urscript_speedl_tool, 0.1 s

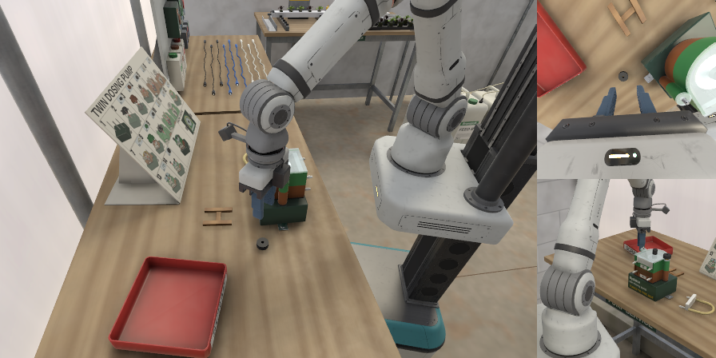R 5 452 453, 0 100 0, 47 0 88, 37. Base. Camera 575, 2 64 77, 100 -3 0

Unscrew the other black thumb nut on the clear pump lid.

speedl(in_tool([0.048, 0.071, -0.164, 0.00, 0.04, 1.82]), a=5)
rq_move(170)
set_base([0.000, 0.000, 0.00])
